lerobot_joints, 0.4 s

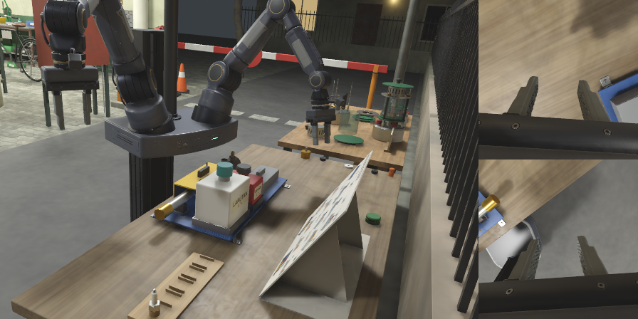R joints 38 12 -3 82 -15 73 -28, 351 -539 336, 0 0 -100, -17 -99 0, 48. L joints 5 29 -15 106 -11 28 -21, 479 325 171, 23 -4 -97, -17 -98 0, 51. Torso joints 581. Base. Camera 1231 -898 592, -65 68 -35, 70 71 7
{"right_j1.pos": 37.8, "right_j2.pos": 11.5, "right_j3.pos": -3.1, "right_j4.pos": 82.1, "right_j5.pos": -14.8, "right_j6.pos": 73.4, "right_j7.pos": -28.3, "right_grip.pos": 43, "left_j1.pos": 5.4, "left_j2.pos": 28.9, "left_j3.pos": -14.9, "left_j4.pos": 105.9, "left_j5.pos": -10.8, "left_j6.pos": 28.3, "left_j7.pos": -21.0, "left_grip.pos": 46, "t1.pos": 580.8, "forward.pos": 0.0, "left.pos": 0.0, "turn_left.pos": 0.0}

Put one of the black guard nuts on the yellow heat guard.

{"right_j1.pos": 37.8, "right_j2.pos": 11.5, "right_j3.pos": -3.1, "right_j4.pos": 82.0, "right_j5.pos": -14.9, "right_j6.pos": 73.5, "right_j7.pos": -28.3, "right_grip.pos": 43, "left_j1.pos": 18.0, "left_j2.pos": 34.0, "left_j3.pos": -15.3, "left_j4.pos": 90.7, "left_j5.pos": -2.4, "left_j6.pos": 30.5, "left_j7.pos": -24.8, "left_grip.pos": 46, "t1.pos": 580.3, "forward.pos": 0.0, "left.pos": -0.1, "turn_left.pos": 0.0}
